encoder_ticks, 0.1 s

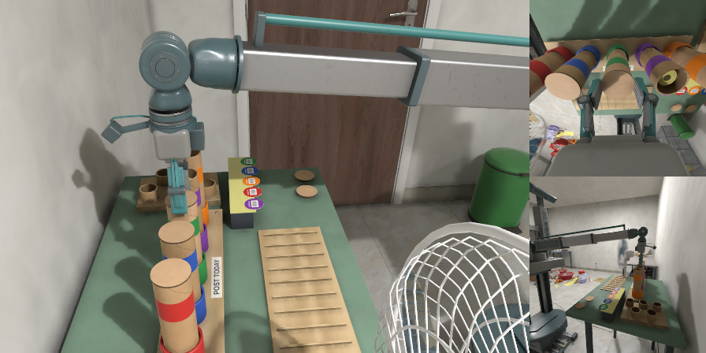R joints -7 97 256 256 0 -97 7, 1008 114 204, 1 0 -100, 0 -100 0, 52. Torso joints 580. Base. Camera 923 722 599, -8 -85 -51, -100 9 0
1970,3153,256,256,2046,946,2125,52,580,0,0,2048

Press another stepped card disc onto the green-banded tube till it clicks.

1971,3156,256,256,2048,941,2125,44,579,0,0,2048
